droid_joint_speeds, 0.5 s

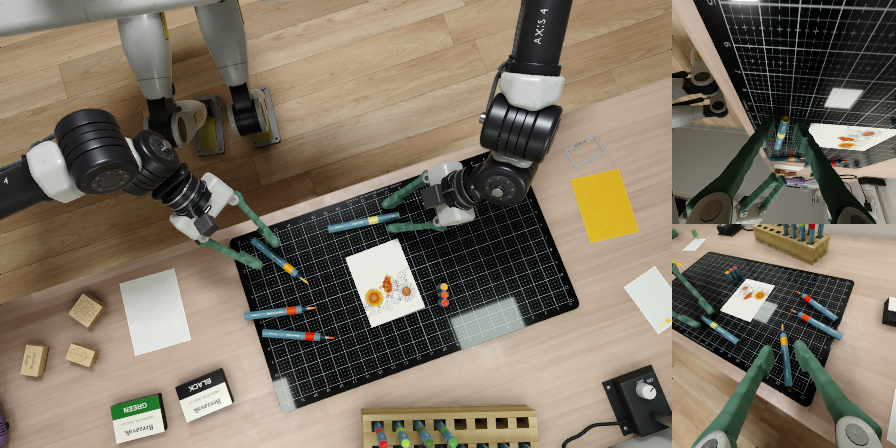R joints 137 2 -85 112 -73 -36 -29, 585 148 78, 54 49 -68, 68 -73 0, 32. L joints 10 123 9 107 -27 45 53, 558 399 29, 2 -58 -81, 100 3 0, 30. Torso joints 185. Camera 678 268 899, -14 2 -99, 17 99 0

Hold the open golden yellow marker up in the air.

[-0.10, -0.03, -0.17, -0.09, 0.20, -0.13, -0.12, 0.74, 0.23, 0.04, -0.03, -0.02, -0.12, 0.17, 0.03, 0.76, 0.001]
